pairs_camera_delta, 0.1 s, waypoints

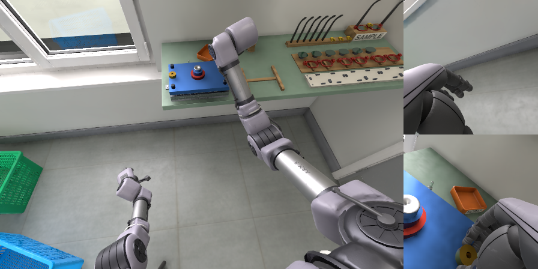R 85 -269 707, 0 49 87, -12 -87 49, 25, tips 14 24 124, 22 64 126, 5 64 126, -11 40 66, -27 37 60. L -346 235 907, 0 49 87, 62 68 -38, 96, tips 15 12 123, 26 -105 124, 5 -106 125, -16 -106 122, -40 -102 103. Base. Camera 1384, 0 -49 -87

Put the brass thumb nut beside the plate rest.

R: position x=-1 y=+0 z=+0 rotation rx=-0.1 ry=-0.2 rz=+0.3 grip=-16 thumb thumb_x=+1 thumb_y=+12 thumb_z=-2 index index_x=+0 index_y=-5 index_z=-2 middle middle_x=+0 middle_y=-3 middle_z=-2 ring ring_x=+0 ring_y=+0 ring_z=-2 little little_x=+0 little_y=+0 little_z=-2 | L: position x=+0 y=+0 z=+0 | base forward=+0 left=+0 turn_left=+0.0
